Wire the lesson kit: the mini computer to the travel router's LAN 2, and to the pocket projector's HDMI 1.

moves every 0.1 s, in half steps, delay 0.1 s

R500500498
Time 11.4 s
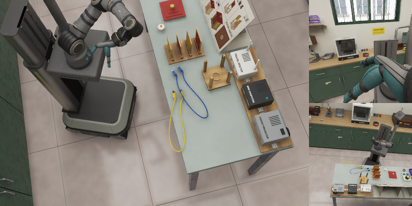C569 R412841431465559427407487533081t513490603i520589604m505590605e410848516

hold
Ri501500500
Rm501500500
Ri502500500m502500500
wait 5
R500494498
R500480498e500482500
R500462498e500464500
R500446498e500448498
R500442498e500446498
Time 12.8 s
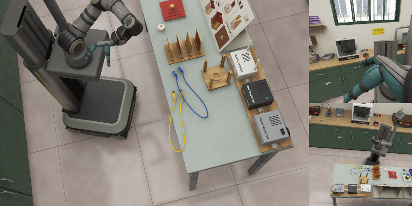C569 R412839431465559427407487533081t513490603i520589604m505590605e410845516

R500442498e500446498
R500450498e500448500
R500462498e500454504
R500480498
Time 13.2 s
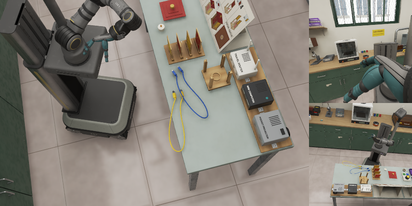C569 R412827431465559427407487533081t513490603i520589604m505590605e410835516

hold
hold
hold
hold
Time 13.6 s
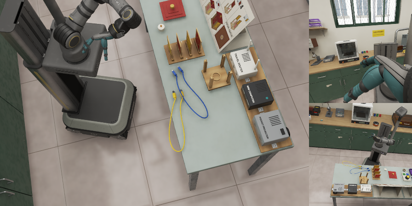C569 R412825431466559427407487533081t513490603i520589604m505590605e410832516

hold
B501497501
B503492503
B506485506
B509478508
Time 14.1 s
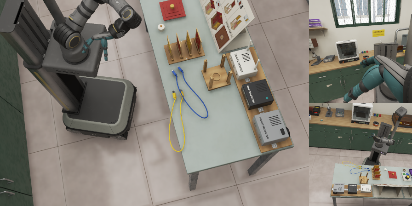C569 R412825430466559427407487533081t513490603i520589604m505590605e410832515

B512472510
B514467512
B516461514
B518456516
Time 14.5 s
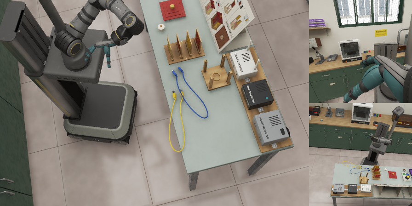C569 R416825422467559426406487531081t513490603i520589604m505590605e412832505

B521451518
B523447520
B524443521
B526439522
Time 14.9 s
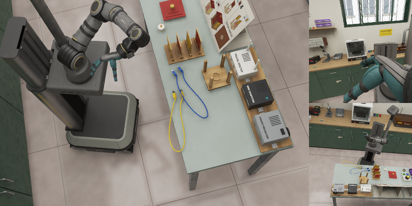C569 R423825405471559425404487526081t513490603i520589604m505590605e416832488

B527436523
B528433525
B529431526
B530430526
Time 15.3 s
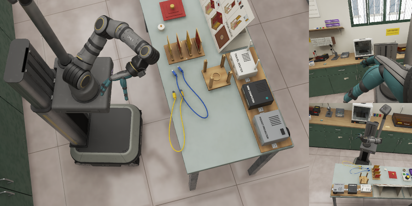C569 R436825381477559423403487519081t513490603i520589604m505590605e422832465

B531429526
B531429526
B530429526
B530430526
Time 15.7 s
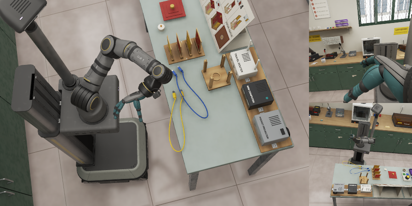C569 R449825359482559422402487513081t513490603i520589604m505590605e431832439

B529431525
B529433525
B527436524
B526439523
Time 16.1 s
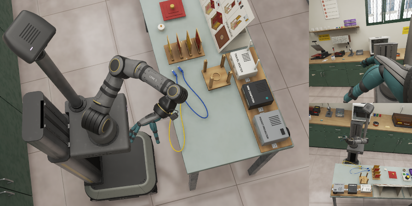C569 R466825336487559420401487506081t513490603i520589604m505590605e441832415

B524443521
B523447519
B521451518
B519455516
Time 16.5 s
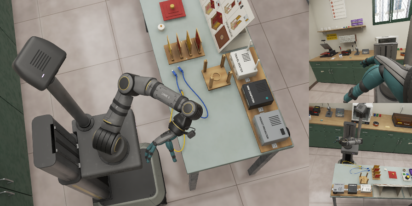C569 R483825316493559420401487499081t513490603i520589604m505590605e451832396

B516461514
B514467512
B511473511
B509478508
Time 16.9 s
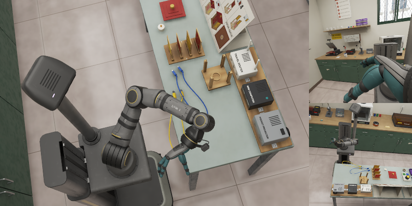C569 R494825304496559420401487494081t513490603i520589604m505590605e459832383

R500498500 B506484505
B504491503
hold
hold
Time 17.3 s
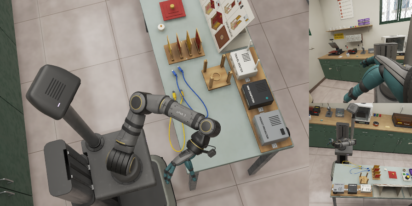C569 R499825299498559420401487493081t513490603i520589604m505590605e462832377

hold
hold
hold
hold
R504500496502494500500
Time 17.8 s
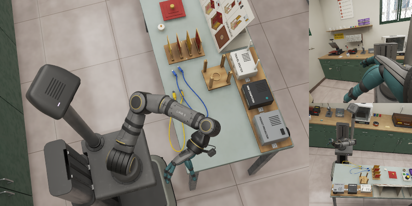C569 R499825300498559420401487493081t513490603i520589604m505590605e462832377

R511498493508484503500
R519498489514468507500
R529500488521452512500
R541504489525434516500
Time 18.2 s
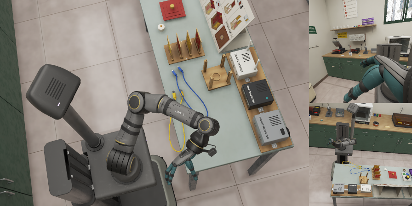C569 R500825299504562422402486483081t513490603i520589604m505590605e460830377

R555508492529418518500e428454491
R570512499529404522500e421450482
R585520512526390526500
R598530531522378530500
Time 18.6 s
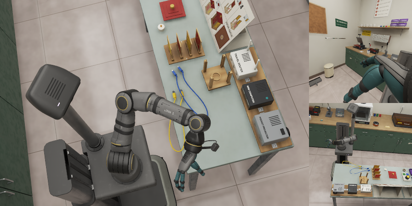C569 R510826298529576442423482438081t513490603i520589604m505590605e448822375

R608542554516366531500
R613554582508358529500
R612564612500354524500
R600574643493352518500
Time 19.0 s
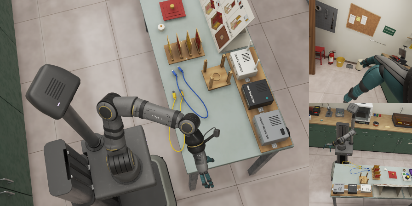C569 R529834309544588482496483402081t513490603i520589604m505590605e433810364

R584582670485352511500
R561588691482354501500
R534594705479360490500
R501596713479368482500
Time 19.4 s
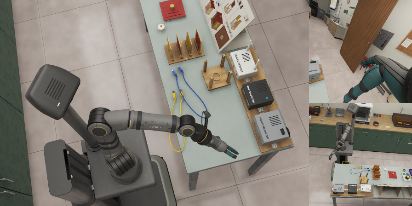C569 R544848339536592514577479439081t513490603i520589604m505590605e428801346

R471596710480378477500
R446592701482388471500e570492443
R425588685486402467500
R410582664490414465500
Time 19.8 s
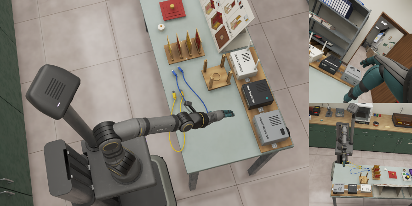C569 R542863372531591526594466505081t513490603i520589604m505590605e437797333

R402574641492428467500e577510491
R402564615494438470500e568512503
R405554592496450472500
R419542566498460476500
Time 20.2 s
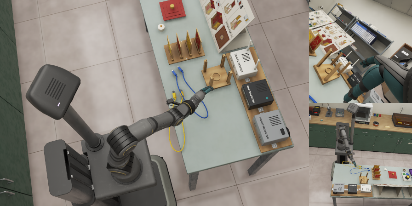C569 R523879404534586538566449555081t513490603i520589604m505590605e450799330

R435532548497470482500
R454522531499480488500
R475512516500488494500
hold
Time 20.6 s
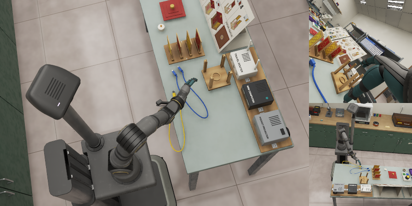C569 R510885414537582544546443568081t513490603i520589604m505590605e457801332

R500500500500498500500
hold
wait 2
R500500498
Rt500501500i500496501m500498500
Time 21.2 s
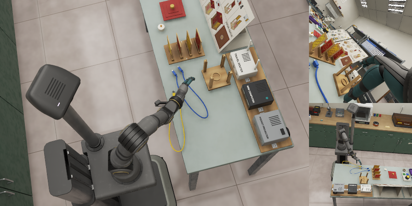C569 R509886415536582545544442569081t513490603i520589604m505590605e458801332

R498504504504502504500t500507501i500490501m500493500
R495510514507504509500t500512501i500486501m500488500
R490524529517506515500t500515501i500488500m500488500
R485536543524510524500t500512500i500489500m500488500
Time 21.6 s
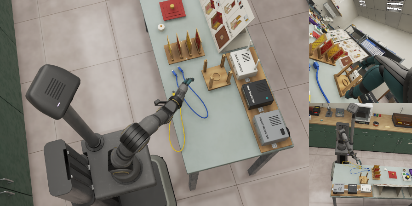C569 R508887417535581547547442567068t513499605i520577606m505581605e460802333

R480548559532514532500t500512500i500489500m500488500
R475556568537516539500t500512500i500489500m500488500
R471562574539516541500t500512500i500488500m500488500
R471564576541516541500t500511500i500494500m500488500
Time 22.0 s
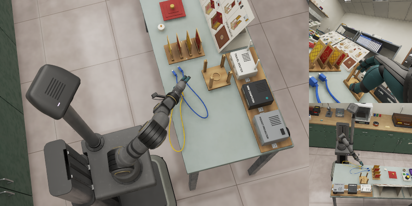C569 R504896428523577560564442550039t513513605i520563606m505566605e474810338

R471560570540516537500t500508500i500494500m500495500
R474554562536514535500t500503500m500495500
R479540547526510526500m500498499
R486526533519506519500t501509497i499494498m500493498
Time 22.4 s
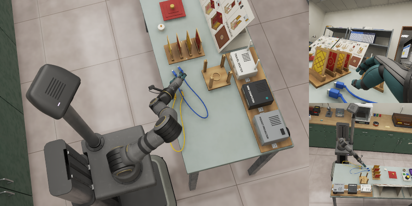C569 R499905440514566574579448532023t513522605i520556606m505558605e488828348

R493512518511504511500t500501500i500498500m500499500
Rt500507498i500496499m500497499
R500500500t499498501i501502501m500502501
hold
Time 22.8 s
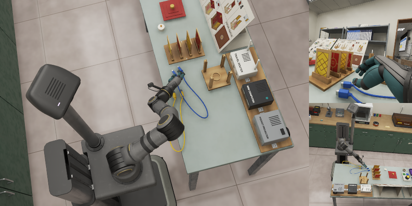C569 R496908445510561579585453525013t513527603i520552605m505553604e490835352

hold
hold
Rt500499500
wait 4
R502498498
hold
hold
R500498498
hold
hold
R498506504
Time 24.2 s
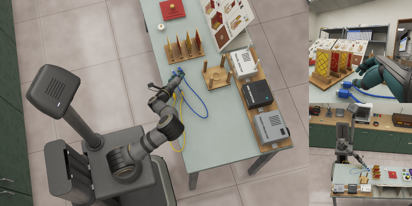C569 R496908445510561579585453525019t512524604i520554606m505555605e490835352

R493516512
R486532521498502498500
R482542527
R484544525
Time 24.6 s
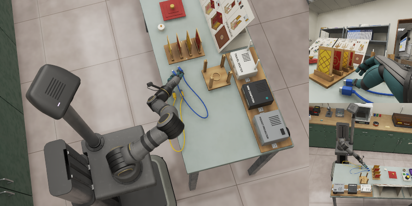C569 R495912447511561578584453525019t512524604i520554606m505555605e490838354

R493540518
R499534508
R504530502
R504520500
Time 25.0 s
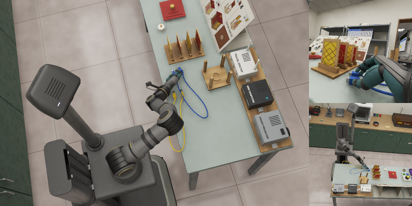C569 R493920451512561578584452525019t512524604i520554606m505555605e490845360

R504514498
R502506498
hold
hold
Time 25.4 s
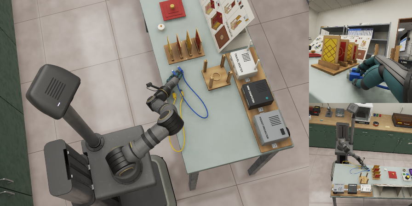C569 R494922451512561578584452525018t513524604i520554606m505555605e490848361

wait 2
R502500500t500504500i500494499m500495500
R504502502
Ri500494500m500495500
Rt500504500i500496500m500495500
Rt500498500i499501500m500495500
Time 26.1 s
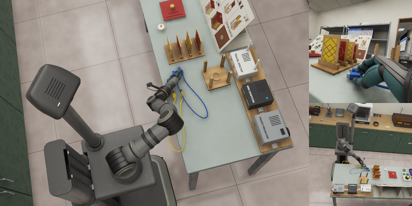C569 R494923451512561578584452525011t513527604i520550605m505551605e490848361

Rt500504499i499498499m500498499
Rt501511496i498495498m500496497
Rt501516494i498492497m499494496
Rt501513496i499494498m499495498
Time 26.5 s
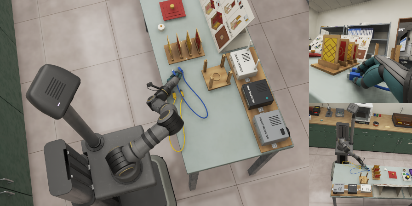C569 R494923451511561578584452525009t513527604i520549605m505549606e490848361

Rt500510497m500496498
R500492498
R500486498
R500474498
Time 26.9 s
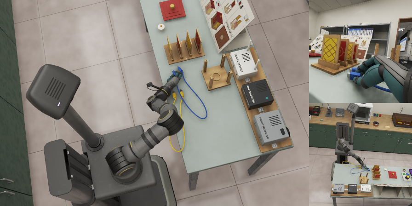C569 R494922451511561578584452525007t513529604i520548605m505549605e490848361

R502468498
R502460498
R500462500
R500466500
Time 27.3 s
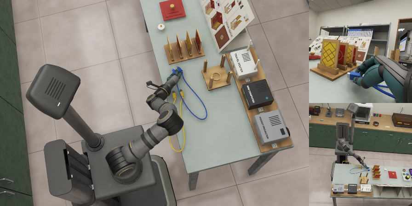C569 R494917451511561578584453525007t513529604i520548605m506549605e489844360

R502476498
hold
hold
hold
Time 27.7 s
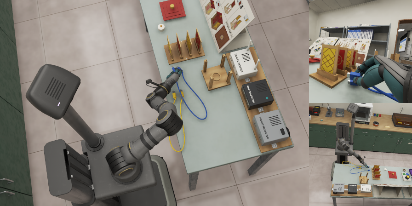C569 R494913451511561578584452525007t513529604i520548605m506549605e489840358

hold
R502484496502502500500
R504468494504504504500
R509440489506508506500
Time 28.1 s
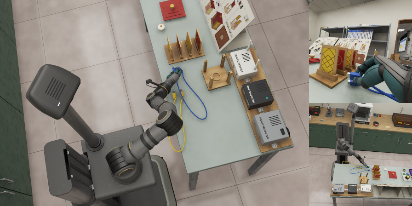C569 R494912451512561578584452525007t513529604i520548605m506549605e489840358

R513420483507512511500
R518396479509516513500
R520382477511516517500e478424444
R520374477511516517500e470422438
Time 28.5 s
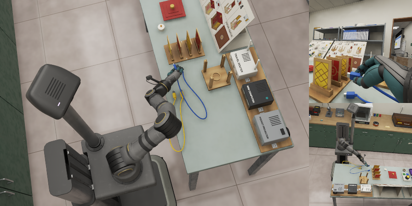C569 R496899449514558580589457517007t513529604i520548605m506549605e487830352

R520374475511516517500
R520374477511518517500t501512496m499495498
R522372477513518517500t501513495i499494498m499494498
R522372477513518517500t502515495i499493498e434436447
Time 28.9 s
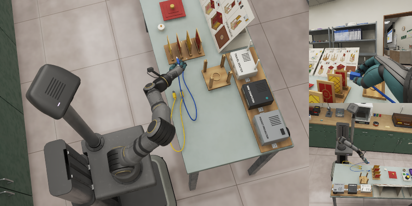C569 R500876445516555582594466505007t513529604i520548605m506549605e480816341

R520374475511518515500e429444449
R520374475511518515500m500493497e427452455
R520374477511518517500t501515495e427460461
R520374477513518517500e438470464
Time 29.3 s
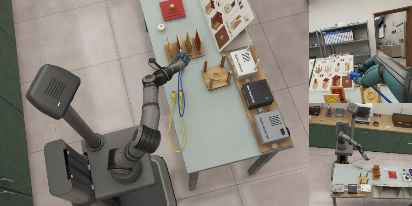C569 R504853441520551584597476491006t513529604i520548605m505549605e468805331

R520374477513516517500e460482467
R520374477511516517500e486494471
R522374477511518517500
R522374477511518517500
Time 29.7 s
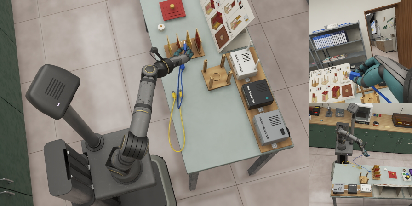C569 R507830437524547585597487480006t513529604i520548605m506549605e459801325

R522374477513518517500
R520374477513518517500
R520376477513518517500
R522376477511518515500
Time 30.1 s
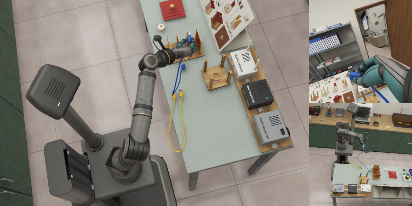C569 R511807434528544585595500468006t513529604i520548605m506549605e461802324

R524376476513518515500
R526382474515518515500
R530394468521520516500
R541420459527524514500
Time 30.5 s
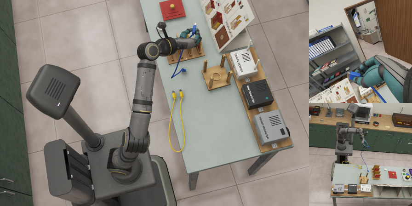C569 R515785429533541585590512459006t513529604i520548605m506549605e461802332

R554444450537528515500
R562468442545530513500
R571484437549532513500
R573492435551534514500
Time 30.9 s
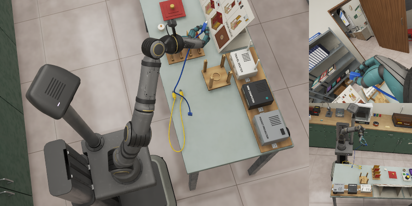C569 R524773422544527586581530449006t513529604i520548605m506549605e462803336

R573494433553534514500t502512496i499495498m499494497
R573494435553534514500t502510497i499496499m499495498
R573496435553534514500t502511496i499495498
R575496437551534514500
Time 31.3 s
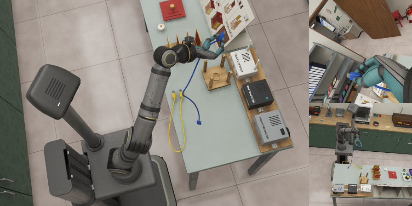C569 R536771411558506581568551447007t513529604i520548605m506549605e462802330

R573494437551534514500
R566494443547532513500t501510497i499496499
R560494448543528511500
R547496461531522508500
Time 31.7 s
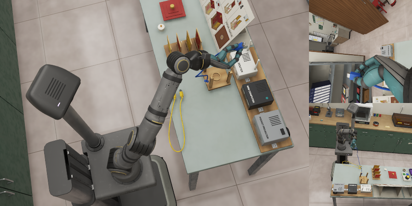C569 R550769400574488566552573455007t513529604i520548605m505549606e466804330

R532498472522514506500
R515498485512508503500
hold
hold
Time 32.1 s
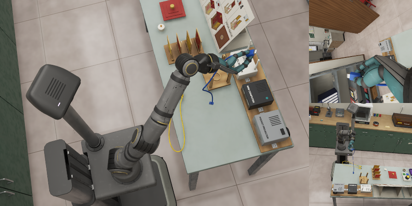C569 R558768393583480553542583465007t512529604i520548606m505549606e469806332

hold
hold
hold
hold
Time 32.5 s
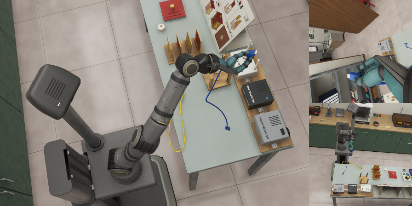C569 R558768393583480552542584465007t512529604i520548606m505549606e469806332

hold
hold
hold
hold
